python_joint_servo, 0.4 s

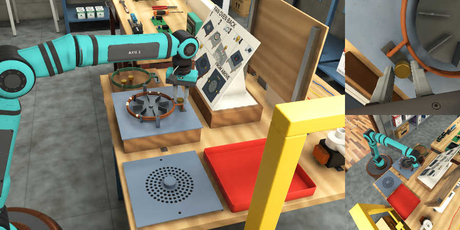R joints 15 16 81 0 83 -51, 795 -200 950, 0 1 -100, -58 81 0, 28. Camera 26 -944 1649, 57 58 -59, 73 -68 3
arm.servo_j([0.268, 0.279, 1.413, 0.006, 1.446, -0.887])
arm.gripper.move(0.028)

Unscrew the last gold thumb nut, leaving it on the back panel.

arm.servo_j([0.267, 0.279, 1.414, 0.003, 1.450, 0.194])
